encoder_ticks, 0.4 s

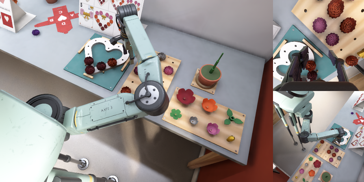R joints 62 108 -80 106 -70 94 -89, 689 -47 917, 0 1 -100, -71 -71 -1, 63. Torso joints 591. Base. Camera 193 -352 1590, 43 23 -87, 46 -89 -1
2751,3274,1135,3251,1253,3116,1036,63,591,0,0,2048

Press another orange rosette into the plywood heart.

2779,3251,1113,3126,1213,3141,880,63,591,0,0,2048
